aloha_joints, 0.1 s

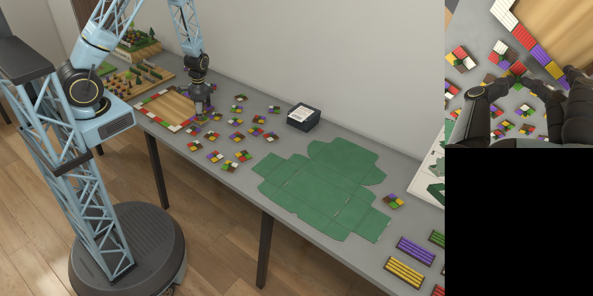R joints 15 37 7 131 -22 13 -31, 529 -73 74, -1 -1 -100, 73 68 -1, 9, tips 0 -19 175, 30 95 176, 0 13 176, -30 94 176. Torso joints 579. Base. Camera -286 -1078 999, 51 54 -66, 71 -70 -2
[0.267, 0.649, 0.130, 2.282, -0.380, 0.235, -0.547, 0.06, 0.000, -0.019, 0.175, 0.030, 0.095, 0.176, 0.000, 0.013, 0.176, -0.030, 0.094, 0.176, 0.579, 0.000, 0.000, 0.000]

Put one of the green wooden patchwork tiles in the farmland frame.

[0.155, 0.638, 0.162, 2.333, -0.492, 0.210, -0.636, 0.00, 0.000, -0.015, 0.173, 0.030, 0.095, 0.176, 0.000, 0.006, 0.173, -0.030, 0.095, 0.176, 0.579, 0.000, 0.000, 0.000]
